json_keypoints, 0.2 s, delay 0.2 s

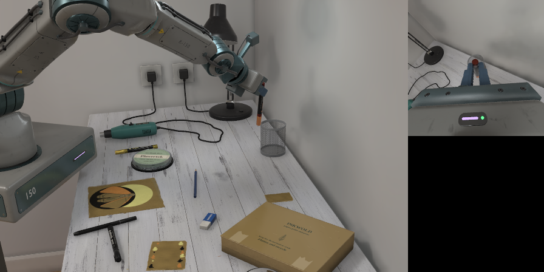R 579 372 219, 27 77 -58, 88 -44 -18, 11. Camera 884 -868 634, -32 86 -39, 94 33 -5
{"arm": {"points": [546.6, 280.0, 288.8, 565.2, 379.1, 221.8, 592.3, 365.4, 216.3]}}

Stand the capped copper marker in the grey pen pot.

{"arm": {"points": [560.2, 311.7, 285.5, 582.3, 409.8, 219.2, 599.9, 401.2, 215.4]}}
